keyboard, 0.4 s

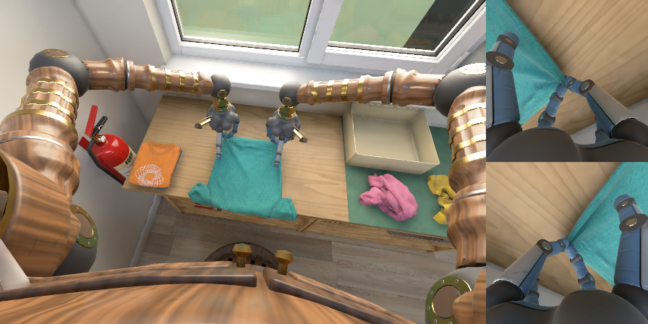R 159 811 533, 0 100 0, -99 0 16, 0, tips 0 -9 180, 116 0 177, 0 8 179, -115 0 177. L -83 811 570, -1 100 0, -99 -1 17, 0, tips 0 8 181, 117 0 176, 0 -12 180, -116 0 177. Base. Camera 1711, 0 88 47, 100 0 0

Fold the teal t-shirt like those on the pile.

R> d9 r5 w30 L> d3 r6 w32
